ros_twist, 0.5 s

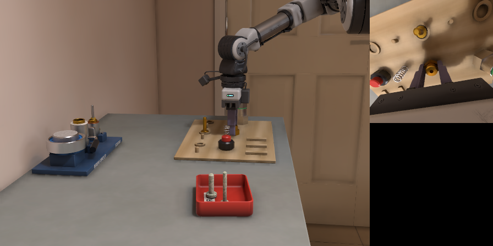R 541 -149 23, 0 0 -100, -6 -100 0, 31. Base. Camera 474 1038 360, 16 -95 -26, -99 -16 -2

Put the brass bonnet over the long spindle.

twist: {linear: {x: 0.028, y: 0.009, z: 0.079}, angular: {x: 0.00, y: 0.00, z: 0.00}}
gripper: {position: 0.000}
cmd_vel: {linear: {x: 0.000, y: 0.000}, angular: {z: 0.000}}
